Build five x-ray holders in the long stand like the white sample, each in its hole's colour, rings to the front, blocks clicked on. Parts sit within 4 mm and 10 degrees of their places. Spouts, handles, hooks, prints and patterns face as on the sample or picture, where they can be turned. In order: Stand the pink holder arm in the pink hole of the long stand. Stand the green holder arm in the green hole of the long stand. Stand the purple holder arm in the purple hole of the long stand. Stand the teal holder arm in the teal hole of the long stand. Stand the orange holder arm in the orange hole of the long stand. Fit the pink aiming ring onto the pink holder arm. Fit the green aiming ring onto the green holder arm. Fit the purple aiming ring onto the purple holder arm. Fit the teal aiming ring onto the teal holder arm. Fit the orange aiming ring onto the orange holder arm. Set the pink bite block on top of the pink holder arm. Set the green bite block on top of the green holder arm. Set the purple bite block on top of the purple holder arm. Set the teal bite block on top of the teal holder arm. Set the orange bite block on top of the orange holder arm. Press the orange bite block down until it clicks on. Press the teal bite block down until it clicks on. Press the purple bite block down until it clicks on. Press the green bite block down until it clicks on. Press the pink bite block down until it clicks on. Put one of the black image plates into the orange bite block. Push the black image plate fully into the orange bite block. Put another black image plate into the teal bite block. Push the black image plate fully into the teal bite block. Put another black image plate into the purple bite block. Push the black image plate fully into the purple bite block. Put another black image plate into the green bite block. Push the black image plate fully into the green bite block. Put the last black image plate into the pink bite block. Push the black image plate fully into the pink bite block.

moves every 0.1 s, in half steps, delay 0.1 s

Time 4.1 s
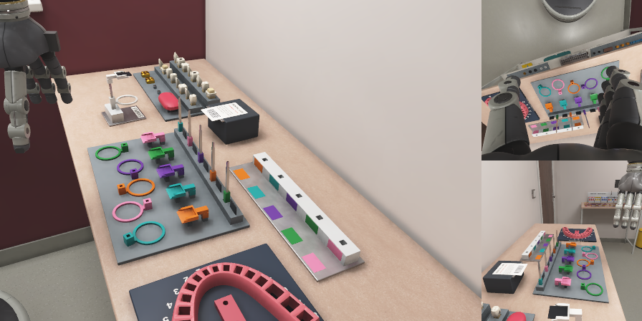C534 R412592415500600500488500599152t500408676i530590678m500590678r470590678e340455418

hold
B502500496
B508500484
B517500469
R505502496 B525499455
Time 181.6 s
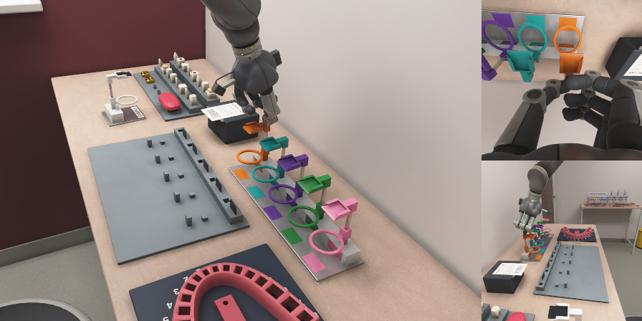C534 R523613460532594516456500590000t500507670i530514632m500515632r470514633e433487414

R492514509t500491507
R493494510t500490508
R496474508t500489508
R500460503t500490506
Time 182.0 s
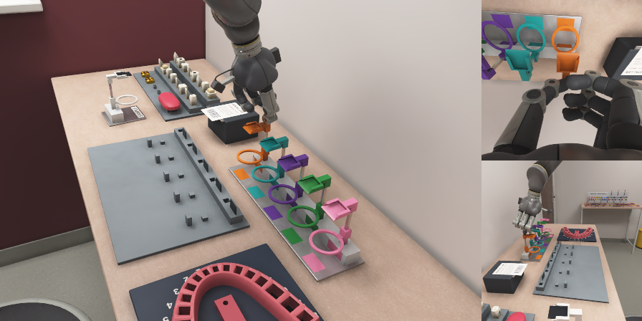C534 R522611462530594516456499590000t500501676i530514632m500514632r470514633e433486414

R502466499t500498501
Rt500503498
hold
Rt500503497
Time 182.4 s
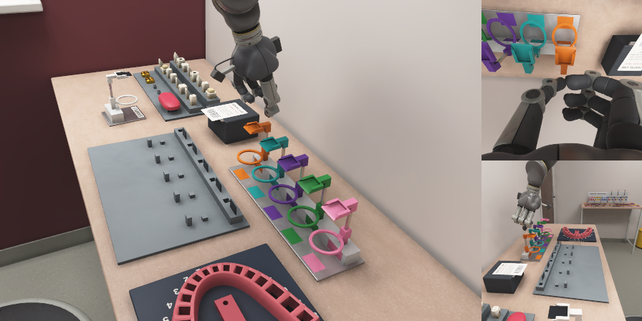C534 R522606462530594515456500590000t500497678i530514632m500514632r470514633e431483413

R500498497
R509500476t500501499
R521502455
R531502435
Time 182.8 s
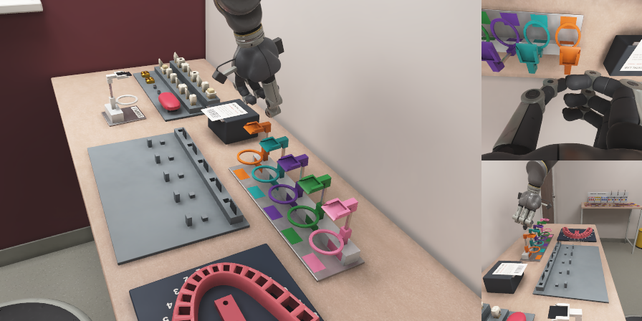C534 R524606458530594515456500590000t500500676i530514632m500514632r470514633e431483412

R534504428
R524516442
R517528465
R508526484
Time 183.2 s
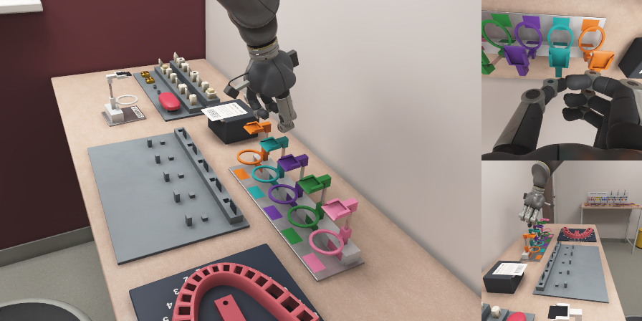C534 R530609445530594515456499590000t500500676i530514632m500514632r470514633e434486404

R502520493
R499518498
R496528498
R497534500t500497502
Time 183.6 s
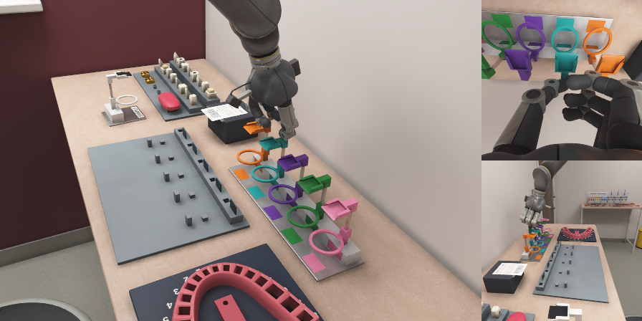C534 R531612444531594516456500590000t500503674i530514632m500514632r470514633e436489402

R497538500
R494536502t500493505
R492530503
R492514506t500490507
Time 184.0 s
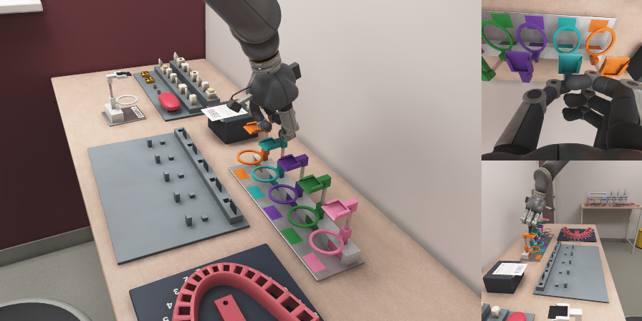C534 R532613443532594516456499590000t500508670i530514632m500514632r470514633e437490402

R494494509t500489508
R496472508t500488508e486480515
R498458501t500488507e483474510
R498466501t500498501e488482504
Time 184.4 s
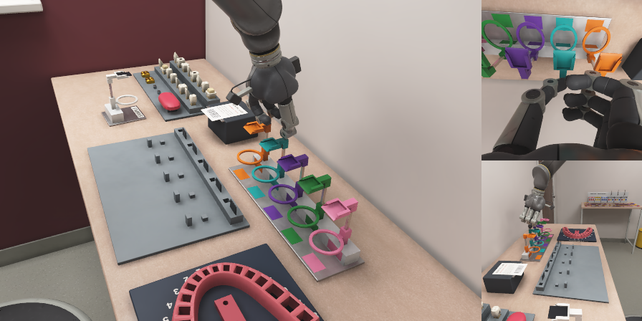C534 R531609444530594515456500590000t500498678i530514632m500514632r470514633e435488403

Rt500503498e496494501
Rt500505497
hold
R499500496
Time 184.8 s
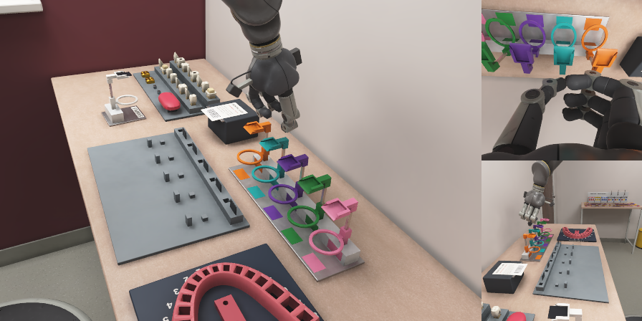C534 R531606444530594515456500590000t500498677i530514632m500514632r470514633e434486403

R509500476t500502499
R523502453
R531502435
R535504427
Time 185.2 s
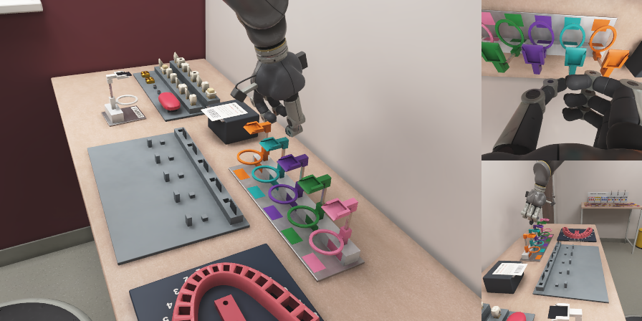C534 R534607437530594515456500590000t500500676i530514632m500514632r470514633e435487400

R527516443
R518528464
R508526484
R502520493
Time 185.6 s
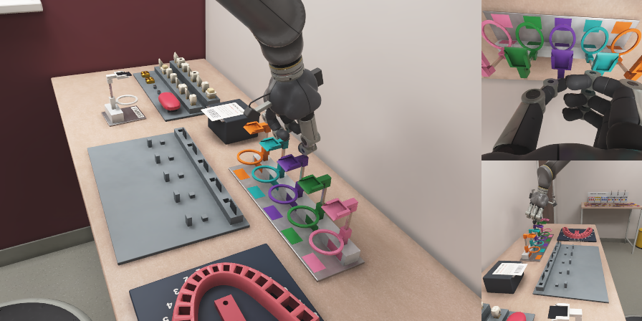C534 R540611426530594515456499590000t500500676i530514632m500514632r470514633e438492393

R499518498
R497526500t500498501
R497534500
R496538501t500494504
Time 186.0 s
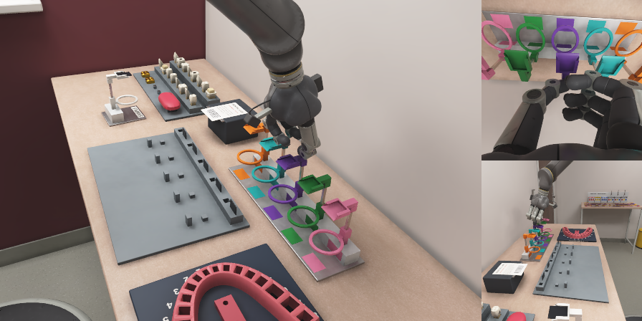C534 R540613426531594515456500590000t500505672i530514632m500514632r470514633e439494392

R494536502t500493505
R494532505
R495514506t500490506
R495494506t500489507
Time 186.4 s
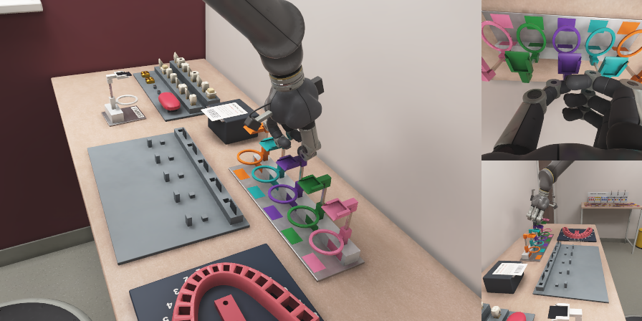C534 R540613425532594516456500590000t500508670i530514632m500514632r470514633e439495392

R495472506t500488507
R498458504t500489507
R500466503t500498502
Rt500503499
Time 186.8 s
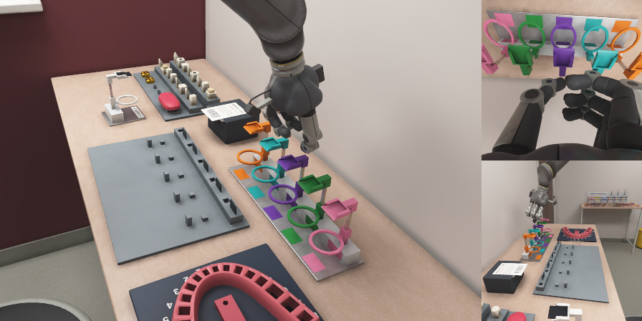C534 R540607426531594515456500590000t500495678i530514632m500514632r470514633e437491392

R500500500t500505497
hold
hold
hold
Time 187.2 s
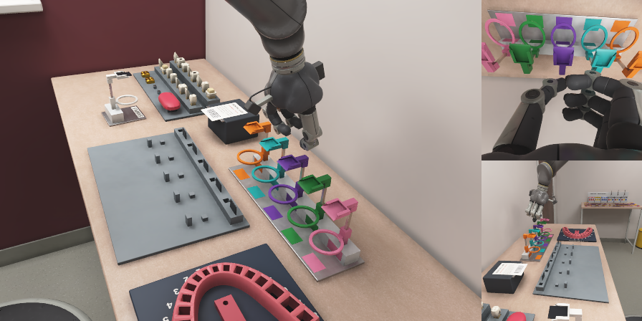C534 R539606426530594515456500590000t500499676i530514632m500514632r470514633e437490392

R512500476t500501500
R525502449
R535502429
R534506425
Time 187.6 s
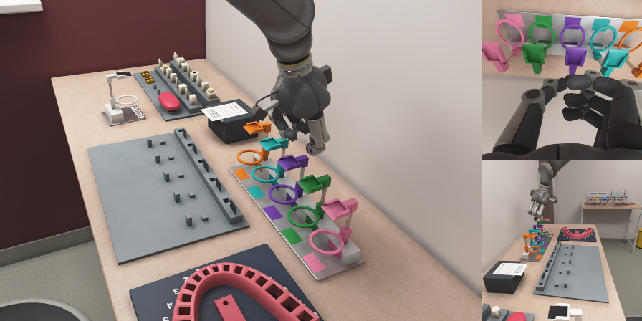C534 R543606419530594515456500590000t500500676i530514632m500514632r470514633e438492390

R529516441
R518528464
R508526481
R502520493
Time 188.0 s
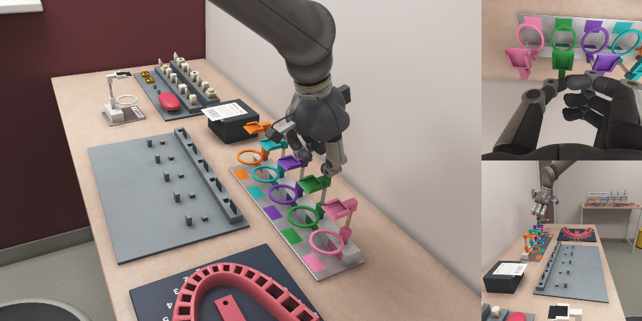C534 R548611408530594515456499590000t500500676i530514632m500514632r470514633e441500383

R499520498
R497528500
R497536500t500496502
R496540501
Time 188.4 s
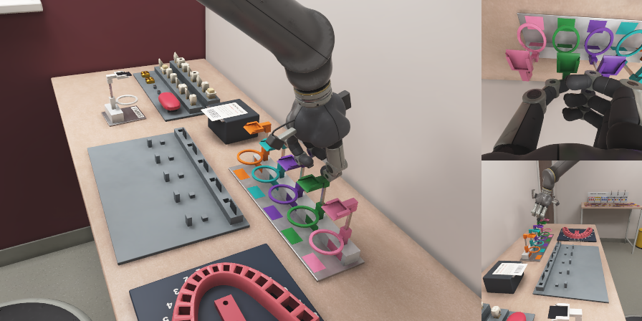C534 R549612407531594515456500590000t500505672i530514632m500514632r470514633e441501383

R494536502
R492532503t500491506
R494514505t500488508
R495494506t500486509
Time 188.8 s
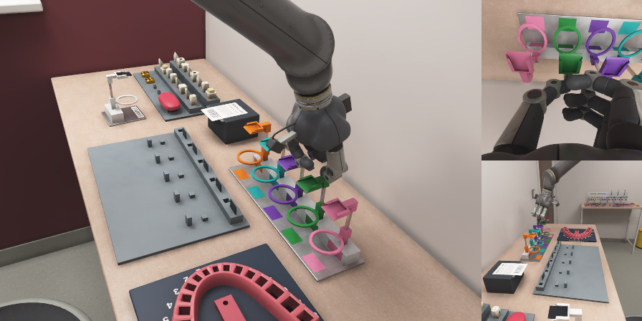C534 R549613407531594516456500590000t500507671i530514632m500514632r470514633e442502382

R496474505
R498460504t500489506
R498466501t500498501
Rt500504498
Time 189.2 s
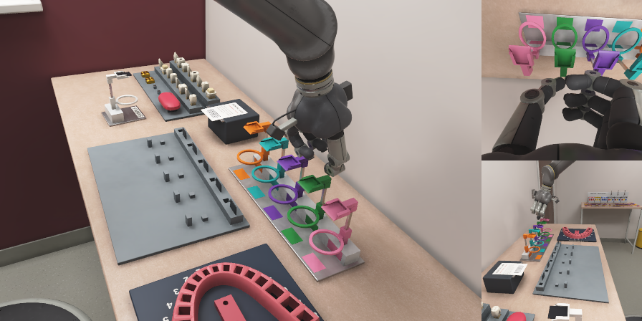C534 R549607408530594515456500590000t500494679i530514632m500514632r470514633e440499383

Rt500506497
hold
R502500496
R511500477
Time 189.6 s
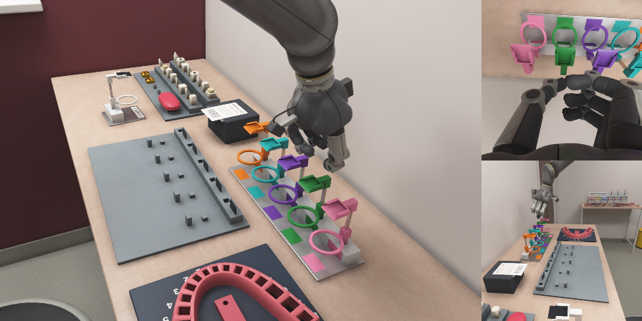C534 R549606408530594515456500590000t500499677i530514632m500514632r470514633e440498383

R522502456
R530502436
R532506429
R525516444
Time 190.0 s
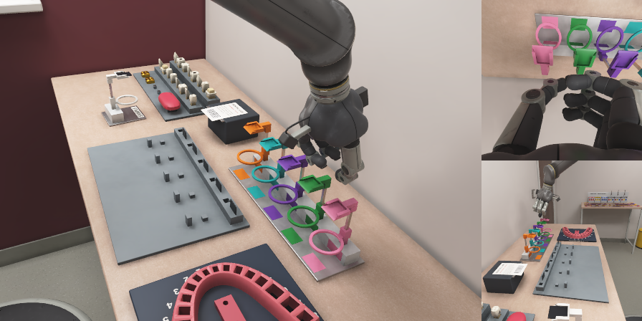C534 R554607397530594515456500590000t500500676i530514632m500514632r470514633e441503380

R516528468
R509526486
R502520493
R498520497
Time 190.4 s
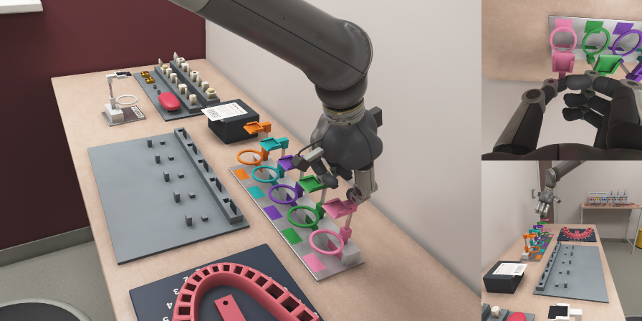C534 R557611390530594515456500590000t500501676i530514632m500514632r470514633e444511376

R497528500
R497534500
R496540501t500494503
hold
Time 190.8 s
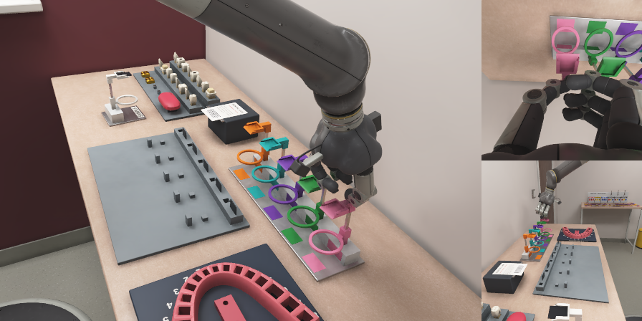C534 R557613390531594515456500590000t500507671i530514632m500514632r470514633e444512376

R494532505t500491506
R495514506t500490507
R495492506t500489508
R496458505t500488507
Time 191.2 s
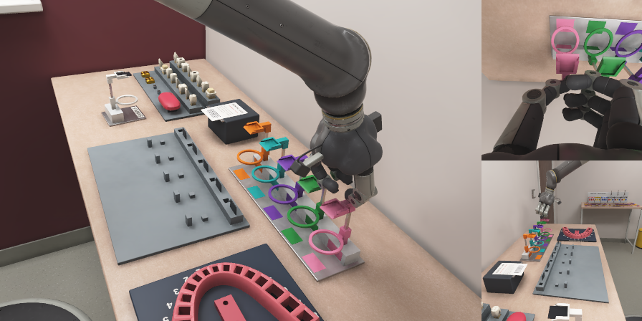C534 R557613390531594516456499590000t500505673i530514632m500514632r470514633e444512376

R500432503t500489506
R500446503t500499500
R498482501t500503498
Rt500505497
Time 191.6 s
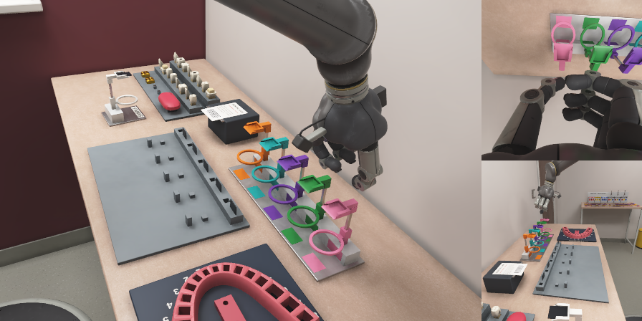C534 R557602391530594515456500590000t500495678i530514632m500514632r470514633e442506377

Rt500504498
Rt500486503i500491503m500491503r500491503
Rt500482502
Rt500482502i500494504m500491503r500494505
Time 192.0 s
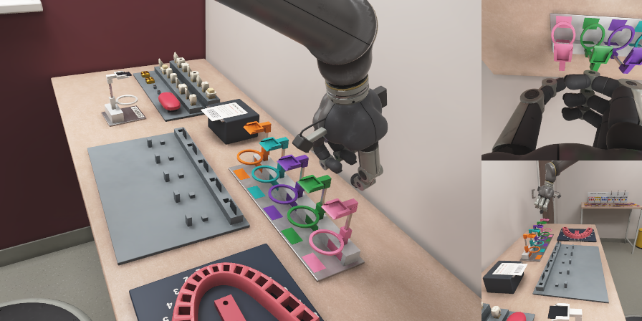C534 R557602391530594515456500590000t500494678i530511634m500511634r470511634e442506377

Rt500482500i500499506m500494504r500500506
Rt500482500i500502507m500496505r500502507
Rt500482499i500502507m500498506r500502507
Rt500488498i500503507m500500507r500502507
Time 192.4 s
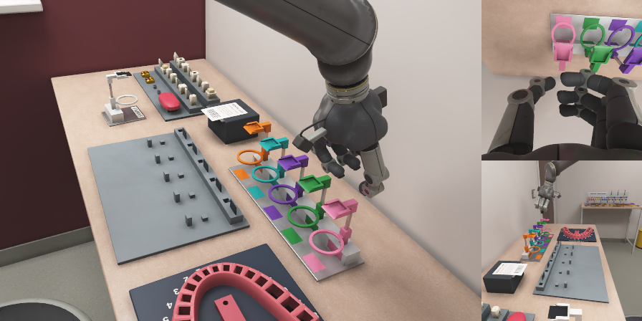C534 R557603391530594515456500590007t500473678i530508641m500503640r470508642e442506377

Rt500495498i500503507m500502507r500503507
Rt500500497i500503507m500503507r500503507
Rt500503497i500503507m500503507r500503507
Rt500504497i500503507m500503507r500504507
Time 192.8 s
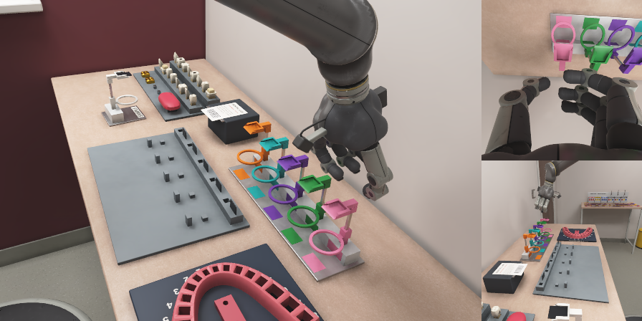C534 R557603391530594515456500590016t500466676i530511650m500505648r470511650e442506377

Rt500505497i500504507m500503507r500504507
Rt500505496i500504506m500504507r500504506
R496500498t500505496i500504506m500504507r500505506
R470500487t500505496i500505506m500504506r500505506
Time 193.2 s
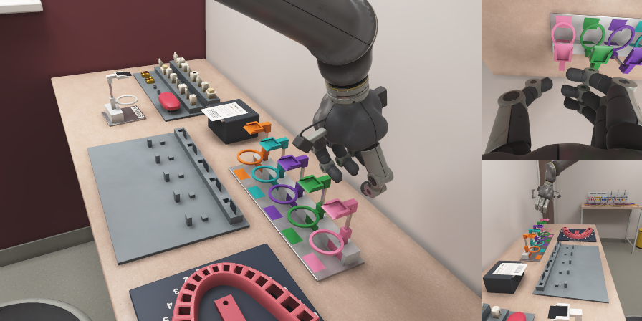C534 R557603391530594515456500590015t500471674i530515657m500509656r470516658e442506377

R439500478t500496502i500505506m500504506r500505506
R414502489500500503500i500505506m500505506r500505506
R407508512498500507500i500505506m500505506r500505506
R419516548496500511500i500505505m500505506r500505505
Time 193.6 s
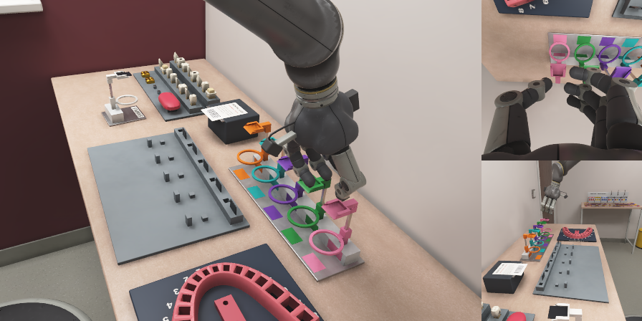C534 R543603388530594515456500590023t500469675i530522666m500515665r470523666e436495372

R433520574494500515500i500506505m500505506r500506505
R441520588493500518500i500506505m500506505r500506505
R445520591495500516500i500506505m500506505r500506505
R444520586495500516500i500507505m500507505r500507504
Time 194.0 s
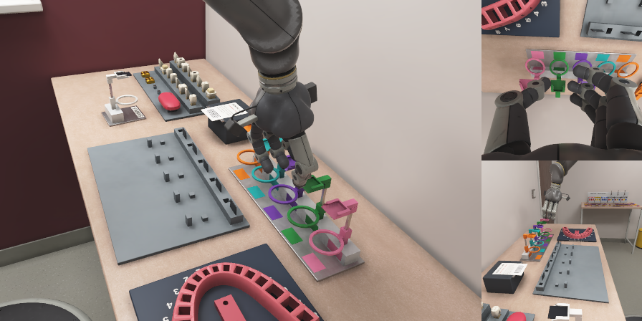C534 R528607404520597511456499590031t500467676i530529672m500522672r470530673e432486380

R446520588495502516500i500507504m500506505r500507504
R444520589494502515500i500506504m500506504r500506503e503496568
R444520589494500515500i500504502e502498566
R444520589494500515500e502504560
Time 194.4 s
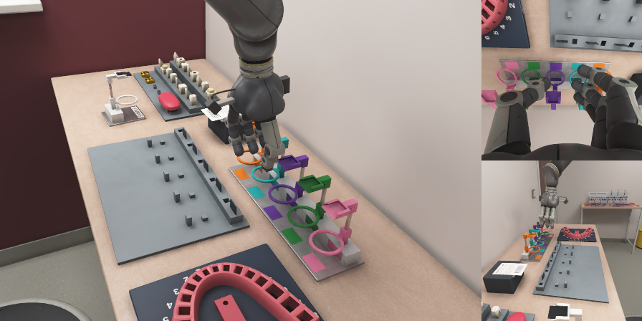C534 R515612423509599506457498590039t500467676i530537678m500530678r470537677e433484393

R446520588496500515500e503508558
R444522586496500515500e505512556
R446520588494500515500
R444520589494500515500
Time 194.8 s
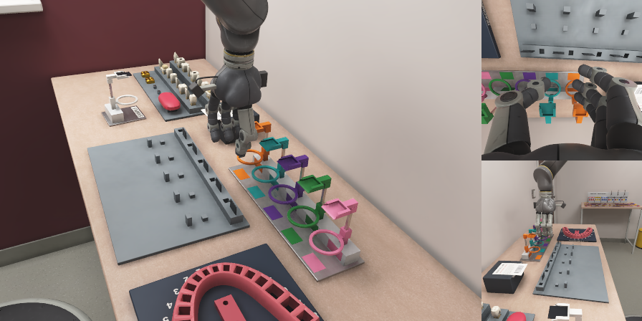C534 R502617442498600502458497591040t500467676i530538678m500530678r470538678e433485406

R446520588495500514500
R444522586496500515500
R446520588496500515500
R444520589495500514500
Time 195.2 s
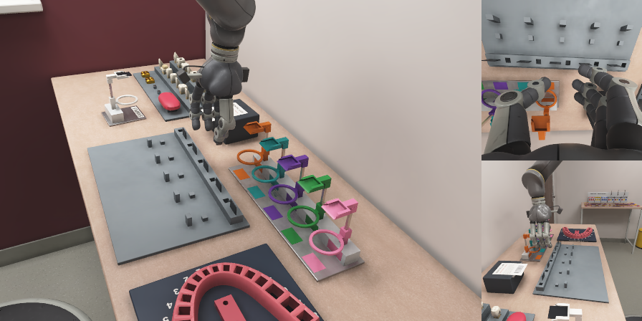C534 R491621459489599498458497591040t500467676i530538678m500530678r470538678e434490419

R446520588495500514500
R444526586495502514500
R446530582496502511500
R452532573498500507500
